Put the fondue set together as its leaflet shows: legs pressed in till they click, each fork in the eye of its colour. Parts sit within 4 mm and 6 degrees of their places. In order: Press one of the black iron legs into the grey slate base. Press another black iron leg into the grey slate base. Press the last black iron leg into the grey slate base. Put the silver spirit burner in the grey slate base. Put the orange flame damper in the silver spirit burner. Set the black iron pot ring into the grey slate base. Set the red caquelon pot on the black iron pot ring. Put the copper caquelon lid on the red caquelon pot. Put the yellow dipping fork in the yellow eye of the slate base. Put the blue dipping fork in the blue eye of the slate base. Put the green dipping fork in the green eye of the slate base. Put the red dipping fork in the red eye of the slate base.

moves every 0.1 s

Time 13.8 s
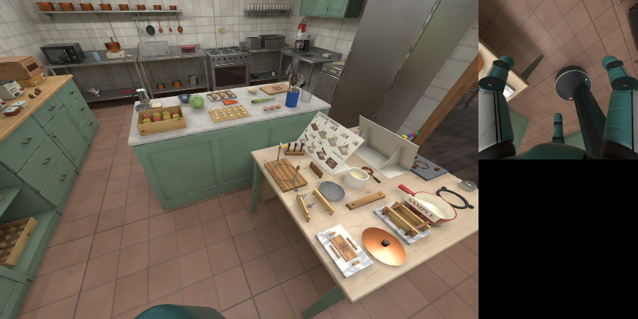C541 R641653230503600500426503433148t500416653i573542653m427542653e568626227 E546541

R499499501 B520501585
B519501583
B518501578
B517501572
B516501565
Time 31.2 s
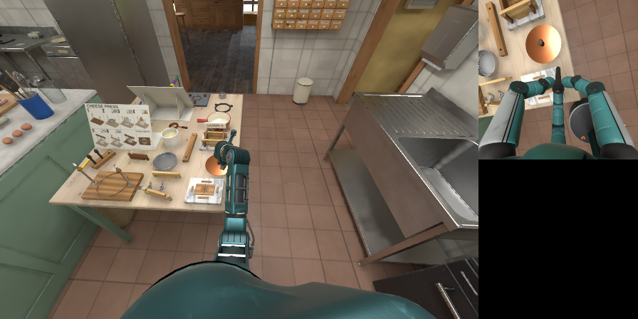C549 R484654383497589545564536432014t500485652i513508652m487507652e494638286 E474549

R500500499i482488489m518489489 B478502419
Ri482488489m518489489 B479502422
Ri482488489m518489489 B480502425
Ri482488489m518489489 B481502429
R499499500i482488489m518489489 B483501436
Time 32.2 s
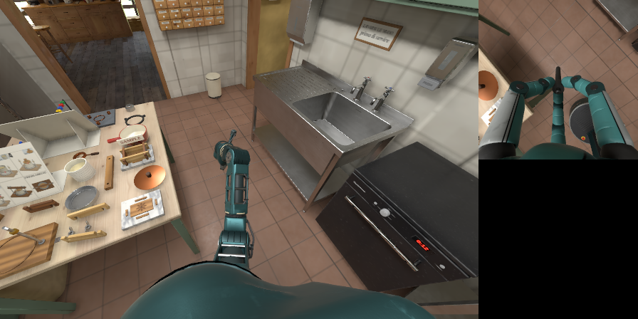C549 R484654383497589545564536432014t500485652i513508652m487507652e494638286 E474549

Ri482488489m518489489 B498501491
R498500500i482488489m518489489 B503500493
Ri482488489m517489489 B513500487
Ri482488489m517489489 B524500474
Ri482488489m518489489 B535499461
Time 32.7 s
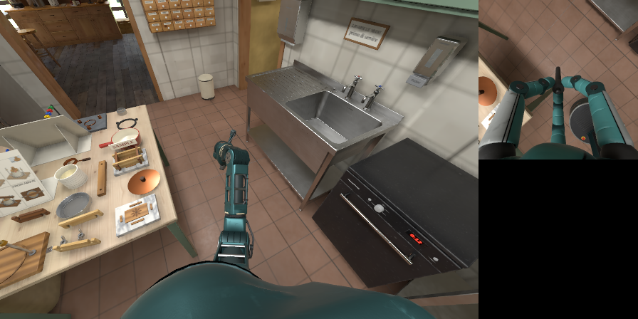C548 R484654384497589545564536432014t500485652i513508652m487508652e494638289 E474549

R500503505i482488489m517489489 B545498449
Ri482488489m517489489 B553497442
Ri482488489m517489489 B560497436
R501500501i482488489m517489489 B564496432
Ri482488489m517489489 B568495428
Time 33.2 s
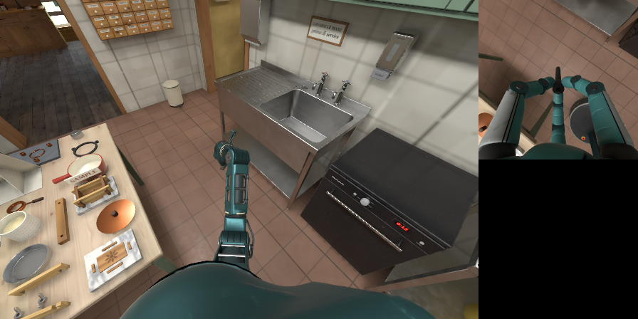C549 R484654383497589545564536432014t500485652i513508652m487507652e495638286 E474549

Ri482488489m517489489 B569495427
Ri482488489m517489489 B569495429
Ri482488489m517489489 B567495432
Ri483488489m517489489 B562496436
Ri483488489m517489489 B556496444
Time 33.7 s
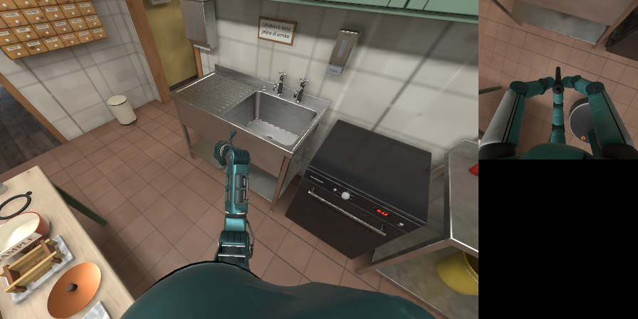C549 R485655383497590544564536432014t500485652i513508652m487507652e495638285 E474549

Ri483488489m517489489 B549497451
Ri482488489m517489489 B540497461
Ri482488489m517489489 B530498472
R500498497i483488489m517489489 B519499483
R499498497i483488489m517489489
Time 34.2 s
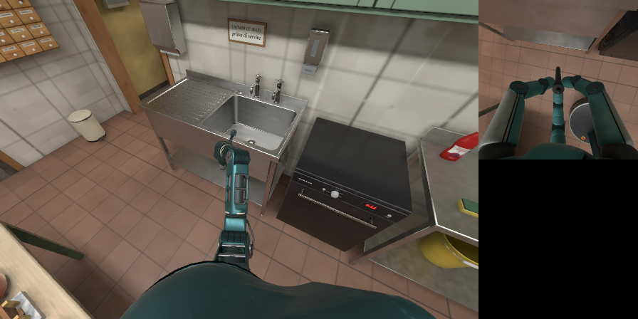C549 R485655383497590544564536432014t500485652i513508652m487507652e495638285 E474549

Ri483488489m517489489 B503499501
Ri483488489m517489489 B505499505
Ri483488489m517489489 B511499509
Ri483488489m517489489 B516499513
Ri483488489m517489489 B522499518
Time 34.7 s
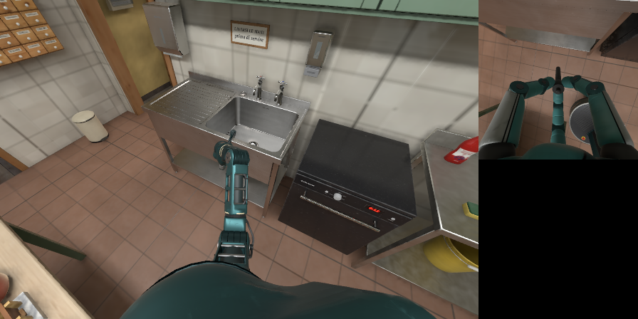C549 R484654384497589545564536432014t500485652i513508652m487507652e494638287 E474549

Ri483488489m517489489 B526499523
R498500500i483488489m517489490 B531500529
Ri483488489m517489490 B535500534
Ri483488489m517489489 B539501537
Ri483488489m517489489 B543501540
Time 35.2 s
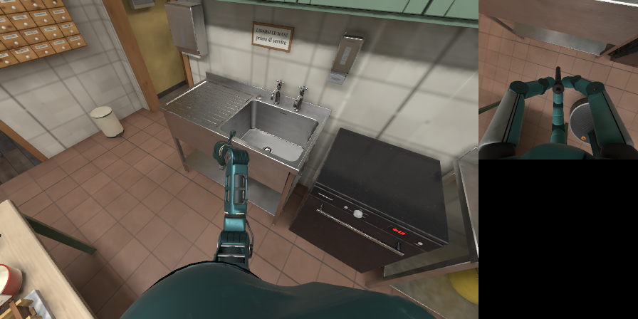C549 R484654383497589545564536432014t500485652i513508652m487508652e494638287 E474549

Ri483488489m517489489 B548502543
Ri483488489m517489489 B551502545
Ri483488489m517489490 B554503548
Ri483488489m517489490 B558503550
Ri483488489m517489490 B562504552
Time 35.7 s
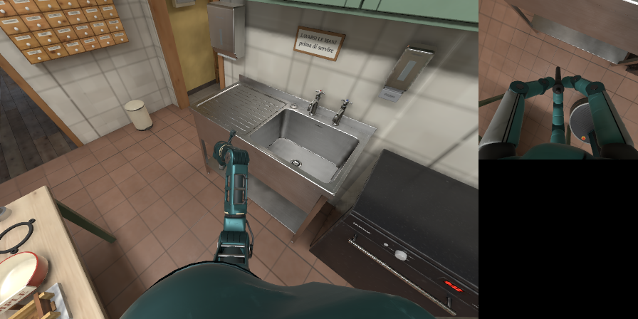C549 R484655383497589545564536432014t500485652i513508652m487507652e491638289 E474549

Ri483488489m517489489 B564504553
R498500501i483488489m517489489 B567504555
Ri483488489m517489489 B569504555
Ri483488489m517489490 B572505557
Ri483488489m517489490 B573505558
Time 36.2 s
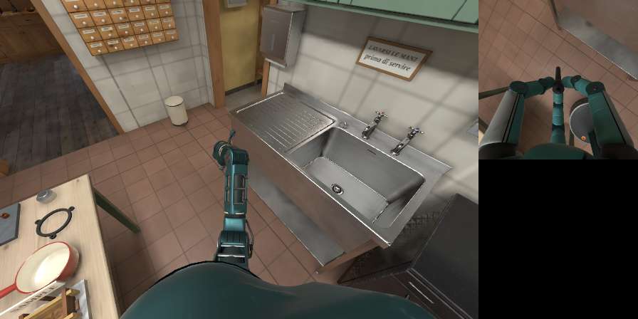C549 R483654383497589545564536432014t500485652i513508652m487507652e494638286 E474549

Ri483488489m517489490 B575505557
Ri483488489m517489489 B576505558
Ri483488489m517489489 B577505558
Ri483488489m517489489 B577505559
Ri483488489m517489490 B578505559
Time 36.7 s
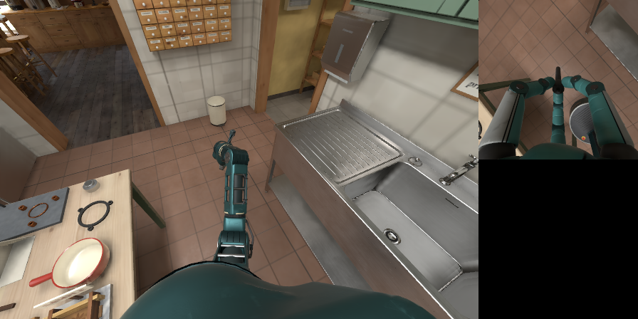C549 R483655383497589545564536432014t500485652i513508652m487507652e490638289 E474549

Ri483488489m517489490 B578505559
Ri483488489m517489490 B577505558
Ri483488489m517489489 B577505558
Ri483488489m517489489 B575505557
Ri483487489m517489490 B574505556
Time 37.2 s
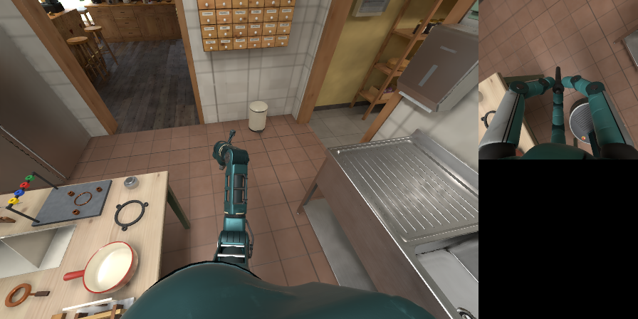C549 R483655383497589545564536432014t500485652i513508652m487508652e491638289 E474549

Ri483487489m517489490 B573505555
Ri483487489m517489490 B571504553
Ri483487489m517489489 B568504552
Ri483487489m517489489 B566504551
Ri483487489m517489490 B564504548
